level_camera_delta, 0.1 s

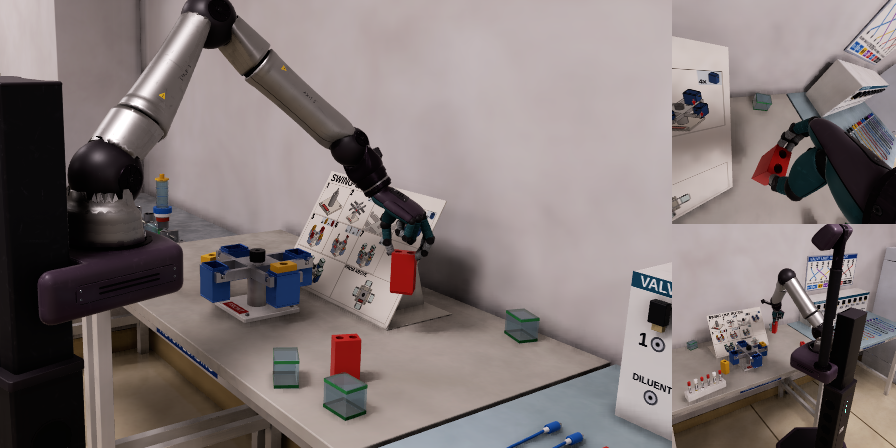R 151 402 1489, 2 100 10, 96 0 -27, 41, tips 15 18 124, 24 74 125, 7 74 125, -10 43 56, -22 42 51. Base. Camera 589, 1 23 97, 100 -3 0

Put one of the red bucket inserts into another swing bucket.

R498499499500500500485t502525493i498487497m499487496r500500500l501499500 B483521488
